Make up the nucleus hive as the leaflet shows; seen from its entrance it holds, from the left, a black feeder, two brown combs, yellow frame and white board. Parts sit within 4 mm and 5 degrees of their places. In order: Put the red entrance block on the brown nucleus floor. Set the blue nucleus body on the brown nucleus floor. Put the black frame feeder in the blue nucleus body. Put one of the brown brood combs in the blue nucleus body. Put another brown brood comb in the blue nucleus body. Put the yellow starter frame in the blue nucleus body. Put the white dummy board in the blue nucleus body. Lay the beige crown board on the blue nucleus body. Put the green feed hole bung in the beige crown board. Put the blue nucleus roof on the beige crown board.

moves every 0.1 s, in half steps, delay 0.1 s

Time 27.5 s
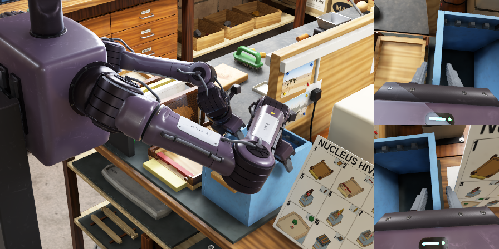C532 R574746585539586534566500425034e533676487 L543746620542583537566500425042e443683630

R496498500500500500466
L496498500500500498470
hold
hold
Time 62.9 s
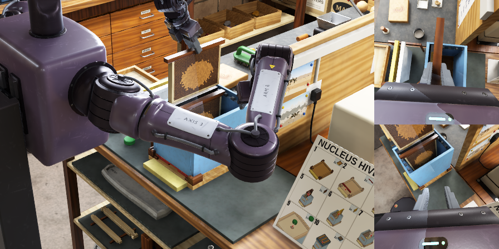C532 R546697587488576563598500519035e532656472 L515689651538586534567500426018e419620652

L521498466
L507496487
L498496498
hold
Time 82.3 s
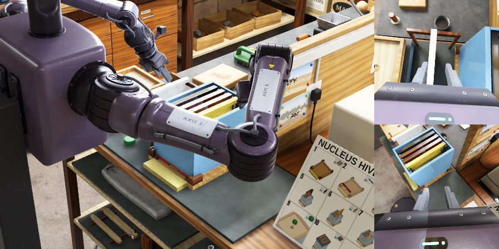C532 R545697587488576563598500519035e532656472 L483732692539585534566500425040e387640663

L492504505
hold
L498498498
hold
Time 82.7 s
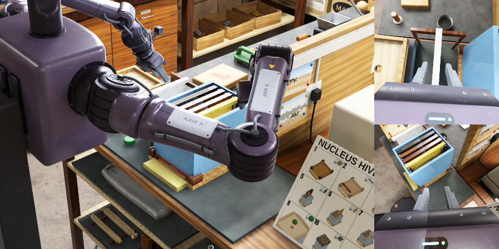C532 R545697587488576563598500519035e532656472 L482732693539585534566500425040e386640663

L498502498
L500512498
L502522498500498502500
L502530498
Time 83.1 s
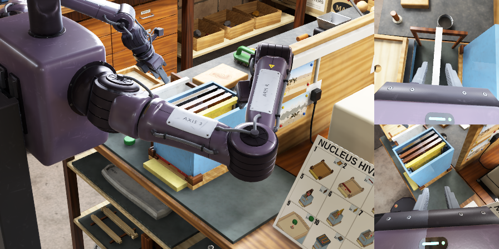C532 R545697587488576563598500519035e532656472 L482735693538586534566500425040e388641663

L502532498e514526503
L500530498e510530503
L496524500
L496514498
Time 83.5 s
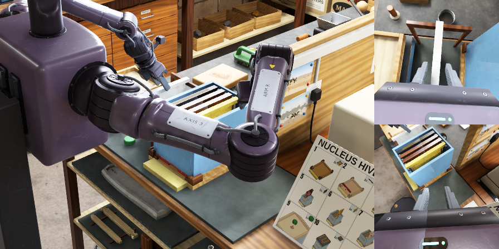C532 R545697587488576563598500519035e532656472 L483743693538586534567500425040e390646663

L498506498
hold
hold
L498498498500500500460
hold
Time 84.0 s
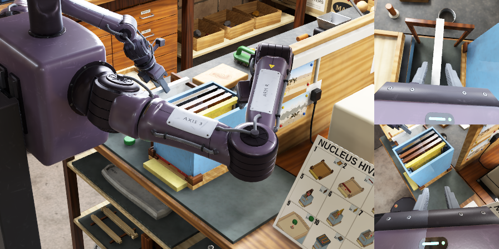C532 R545697587488576563598500519035e532656472 L483743693538586534566500425040e390646663

hold
hold
hold
hold
hold
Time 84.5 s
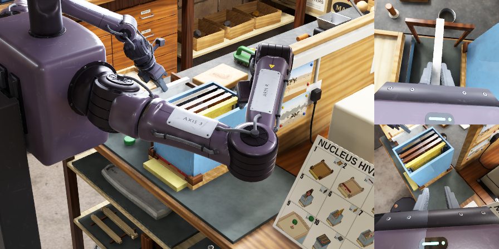C532 R545697587488576563598500519035e532656472 L483743693538586534566500425018e390646663

hold
L498496498
L498484498
L498468498
L500442498
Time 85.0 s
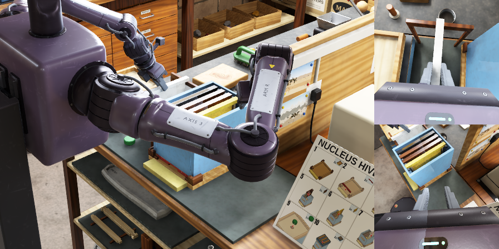C532 R545697587488576563598500519035e532656472 L483739693538586534566500425018e389645663

L498420498
L498404498
L498396498
L498394498e495462494
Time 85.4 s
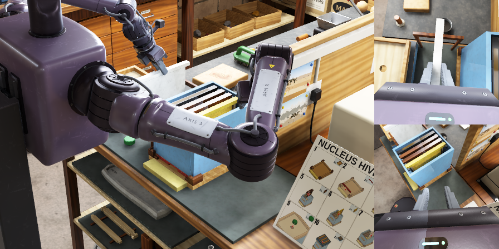C532 R545697587488576563598500519035e532656472 L482721693538586534566500425018e384639662

L500396498e501462494
L503400494e505464493
L507408487
L516422476
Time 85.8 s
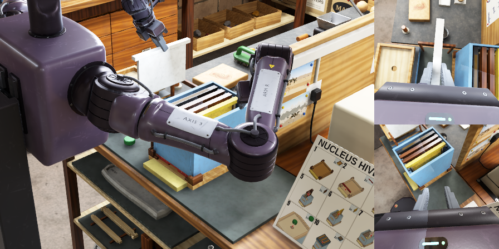C532 R545697587488576563598500519035e532656472 L483700692538586534566500425018e383631661

L526436463
L537454450
L546470439
L555484428
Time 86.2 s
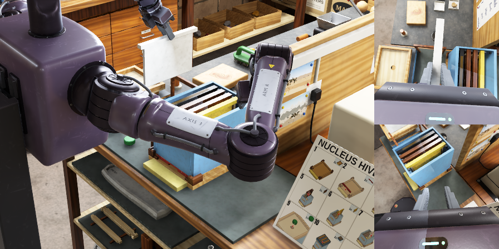C532 R545697587488576563598500519035e532656472 L493689680538586534567500425018e391626660

L560494421e575474486
L562498417
L562496417
L562496417
